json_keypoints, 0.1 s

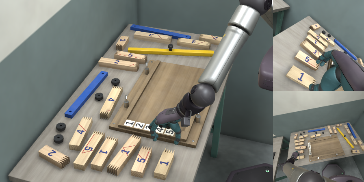R 339 559 128, 0 -1 -100, 99 16 0, 59, tips 15 10 124, 24 84 125, 6 84 125, -10 40 66, -21 39 60. Base. Camera -138 1578 1148, 41 -70 -59, -87 -49 -2
{"arm": {"points": [339.3, 560.3, 247.7, 300.2, 553.1, 127.7, 378.7, 565.5, 127.6], "thumb": [15.1, 9.6, 124.4], "index": [23.6, 84.1, 125.3], "middle": [6.0, 84.1, 125.0], "ring": [-9.7, 40.1, 66.4], "little": [-21.2, 39.3, 59.8]}, "base": [0.0, 0.0, 0.000]}

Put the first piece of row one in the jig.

{"arm": {"points": [339.9, 559.7, 179.6, 300.9, 552.8, 59.6, 379.4, 565.3, 59.7], "thumb": [15.2, 9.7, 124.3], "index": [23.5, 84.3, 125.3], "middle": [6.0, 84.1, 124.9], "ring": [-9.7, 40.2, 66.5], "little": [-21.0, 39.3, 59.9]}}
